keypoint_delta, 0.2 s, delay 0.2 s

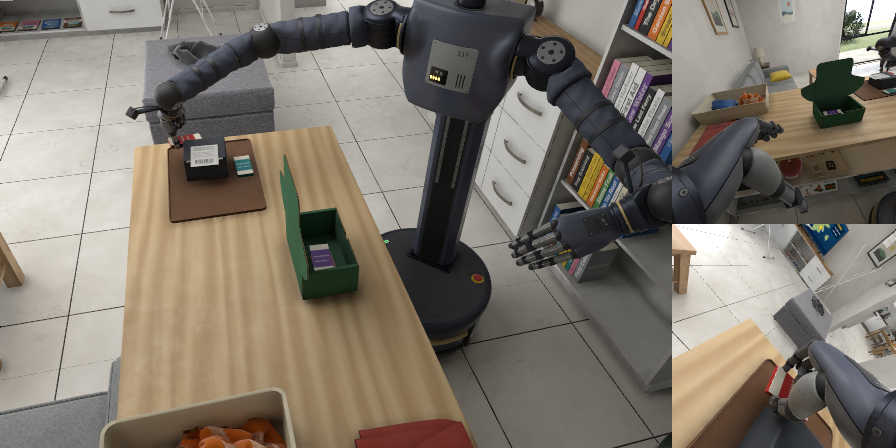R -461 856 1318, 9 99 5, -46 0 89, 24, tips 15 20 124, 15 75 125, 6 43 67, -9 40 60, -21 39 54. L 398 663 699, -32 86 39, 90 14 41, 96, tips 15 12 123, 21 -106 124, 4 -106 125, -13 -107 122, -28 -104 102. Base. Camera 927, 2 67 74, 100 -3 0

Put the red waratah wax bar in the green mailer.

R564449465490499524508499478t502521495i503476494m500501496r499500497l500501498 L500500500i500500500m500500500r500500500 B500500499
